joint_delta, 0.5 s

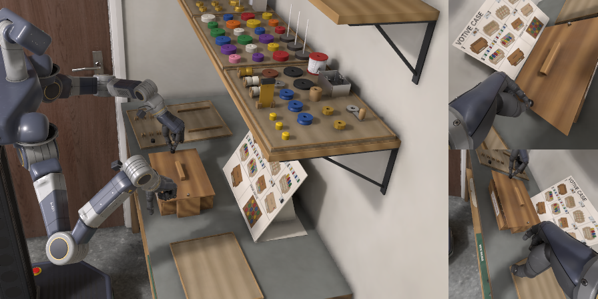R joints 71 55 -49 106 79 -101 -29, 423 -299 972, 0 0 -100, 68 74 0, 42, tips 15 8 124, 15 86 126, 7 43 74, -10 40 66, -21 39 60. L joints 36 70 -75 98 57 -73 24, 529 70 936, 0 0 -100, -85 53 0, 0, tips 15 -39 125, 17 -52 125, 7 -44 74, -10 -40 66, -21 -39 59. Torso joints 535. Base. Camera 269 -1533 2026, 23 80 -56, 97 -24 5

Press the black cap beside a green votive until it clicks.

R497502499496499501500501t500500500i500500500m500500500r500500499l500500500 L506490478494490523499500t503471486i505528486m500500496r500500496l500500497 B500500500
